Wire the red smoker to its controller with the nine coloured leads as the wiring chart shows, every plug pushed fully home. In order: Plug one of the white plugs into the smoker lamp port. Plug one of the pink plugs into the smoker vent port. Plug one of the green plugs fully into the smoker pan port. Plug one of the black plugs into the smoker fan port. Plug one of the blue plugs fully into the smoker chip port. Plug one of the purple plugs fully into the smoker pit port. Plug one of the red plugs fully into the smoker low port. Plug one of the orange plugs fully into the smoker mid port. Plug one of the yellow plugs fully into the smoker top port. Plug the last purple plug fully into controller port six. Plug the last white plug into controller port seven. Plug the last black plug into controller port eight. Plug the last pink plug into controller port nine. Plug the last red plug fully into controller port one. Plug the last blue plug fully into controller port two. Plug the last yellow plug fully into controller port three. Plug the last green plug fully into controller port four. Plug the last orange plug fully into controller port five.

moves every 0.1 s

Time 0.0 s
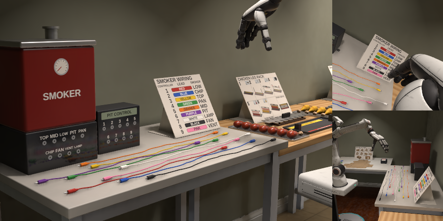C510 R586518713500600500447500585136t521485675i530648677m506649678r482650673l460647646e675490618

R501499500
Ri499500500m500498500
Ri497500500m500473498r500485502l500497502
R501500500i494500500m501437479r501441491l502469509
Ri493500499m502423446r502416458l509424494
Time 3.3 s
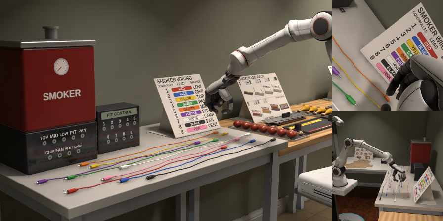C510 R561597764518597518425501566008t524545655i525586656m509562605r486557594l470555585e640499659

Rt501503499i501496499m500500499r500501499l500500499
Rt500502500i500499500m500500501r500501500l500501500
Ri500498499m500500501
Ri500502501r500500501l500500501
hold
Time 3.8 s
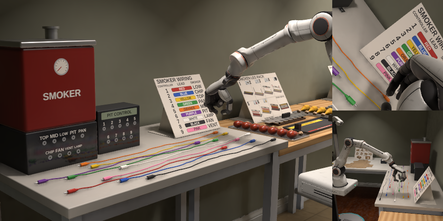C510 R561597764517597519425501566005t524547654i526585656m509562605r486558594l470556585e640499659

hold
R502498499
Ri499500500
hold
R501499500
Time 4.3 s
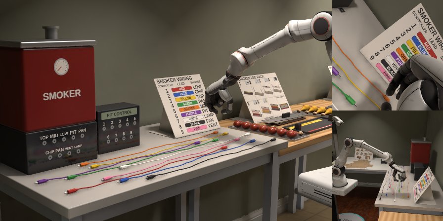C510 R561597764517597519425500566005t524547654i525586657m509562605r486557594l469555585e640499659

hold
R501499500
R501502502
R501505507
R501511513
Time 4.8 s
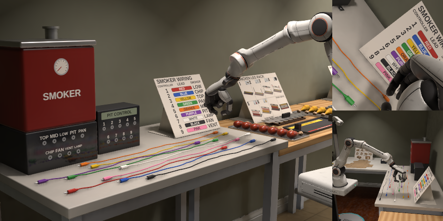C510 R561599766517597519425501566005t524547654i525586657m509562605r486557594l469555585e640500660

R502517519
R502523525
R501527530
R501528532
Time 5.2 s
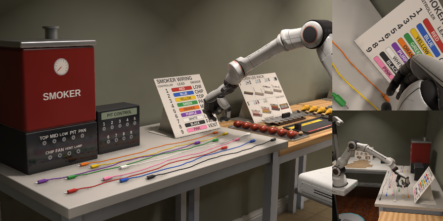C510 R561609778518597518425501566005t524547654i525586657m509562605r486557594l469555585e635506669

R501528532
R502523527
R501517520502499501500
R501510513
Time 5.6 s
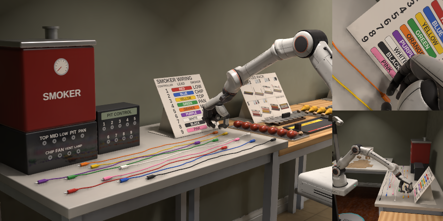C510 R561619789518597519424501565005t524547654i525586657m509562605r486557594l469555585e632515679

R501506508
hold
hold
hold
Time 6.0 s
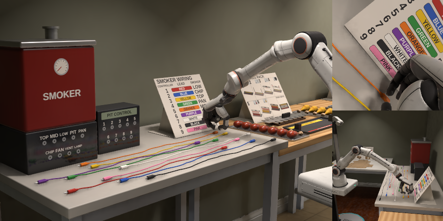C510 R561620790517597520424500565005t524547654i525586657m509562605r486557594l469555585e631517681

hold
R501499500t500497500i500503499
R500501501500502500500t500495500i499505499
R499503502500503500500
R498503503500502500500
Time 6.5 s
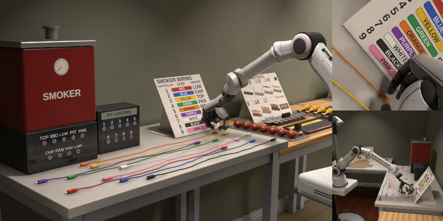C510 R561621791518597519426500567012t524543655i525590656m509562605r486557594l469555585e630517681

R499503503500502500500
R499503503500503500500
R499503503501503500500
R499503503501503500500
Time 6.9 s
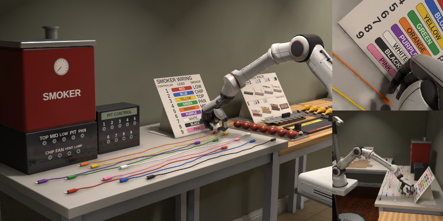C510 R560623793518597518429500570013t524542655i525591656m509562605r486557594l469555585e629519683

R499503502500503500500
R499503502500502500500
R499502502501502500500
R499502502
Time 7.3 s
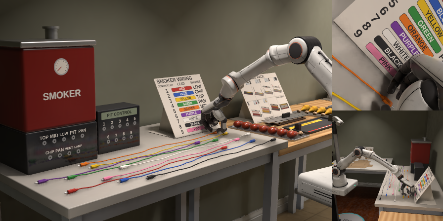C510 R560625794519597518432500573013t524542655i525591656m509562605r486557594l469555585e628521684

R499502502
R500502501
R500502501
R500501501500500501500
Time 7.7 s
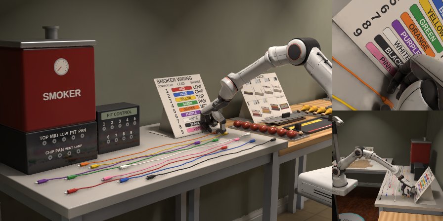C510 R559626795519596518432500573013t524542655i525591656m509562605r486557594l469555585e627523684

R500501501
R501502501
R501503500i500500501
R501503500
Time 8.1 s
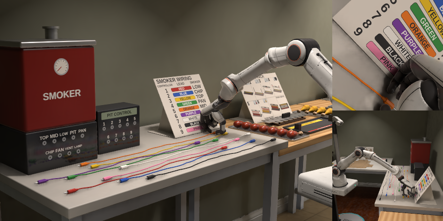C510 R559627795518597518432499573013t524542654i525591656m509562605r486557594l469555585e627523685

R501499499
R501499499
hold
hold
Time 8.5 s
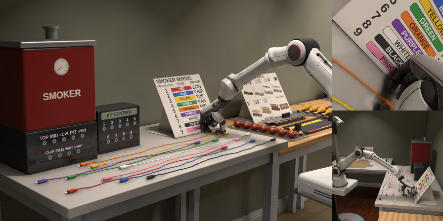C510 R559627795519597518432500573013t524542654i525591657m509562605r486557594l469555585e627523685

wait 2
R501500498
hold
R501499497
R501499497
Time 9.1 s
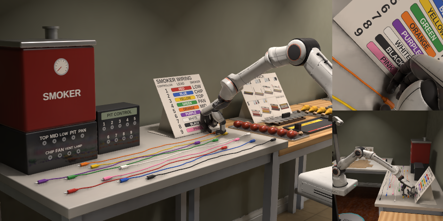C510 R559627795519597518432500573013t524542654i525591657m509562605r486557594l469555585e627523685

hold
hold
Rt500503500i500497500
Rt500505500i500495500
Ri500495500
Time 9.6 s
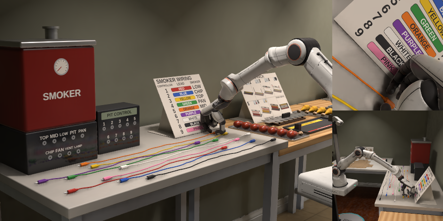C510 R559626794519597518432500573008t524545654i525588657m509562605r486557594l469555585e627523684

Rt500503500i501494500
Rt500502500i501494500
Rt500502500i501494500
Rt500503500i500495500
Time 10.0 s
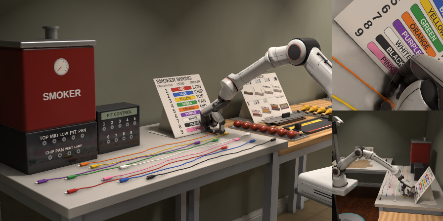C510 R559626794519597518432500573002t524548655i526582657m509562605r486557594l469555585e627523684

Rt500503500i500495500
Rt500504500i500495500
Rt500504500i501495500
R501500499t500501499i500498499r500500499l501500499
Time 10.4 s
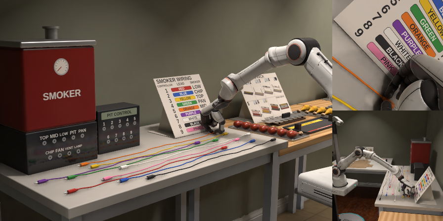C510 R559626794519597518432500573000t524550655i526579658m509562605r486557594l469555585e627523684

Rt501504497i501495496m500500497r500500496l501501497
Rt501507496i501493495m500499495l501501496
Rr500500496l501501496
R501500499t501505498i501496498m500500495r500500496l501501496
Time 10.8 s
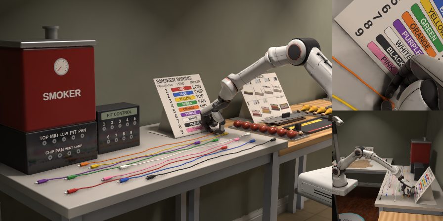C510 R559627794519597518432500573000t524550654i526578656m509561600r486557589l470557581e627523684

Rt500503499i500498499m500500495r500500496
Ri501497499r500501496l500501497
Rt501504498i501496498m500500496r500501496l500500497
Rt501505498i501495498m500500496r499501496l500501497
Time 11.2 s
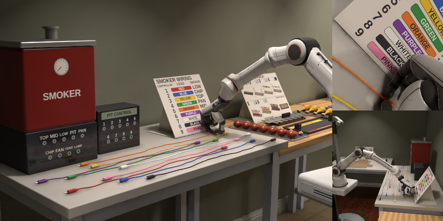C510 R559627794519597518432500573000t524550654i526578656m509561595r486558584l470558576e627523684

Rt501506497i501495497m500500496r499501496l500501497
Rt501507497i501494497m500501496l500501497
Ri501493497r500502497l500501497
Rm500502498
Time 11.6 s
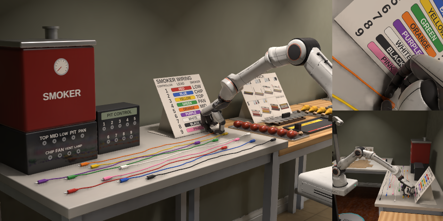C510 R559627794519597518432500573000t524550654i526578656m509562590r486560580l469559573e627523684

R501498499t501508497i501492497r500502499
R501496500i501492496
R502493500t501507497i501493497m500501499r499501499
R505487503t501505498i501496498
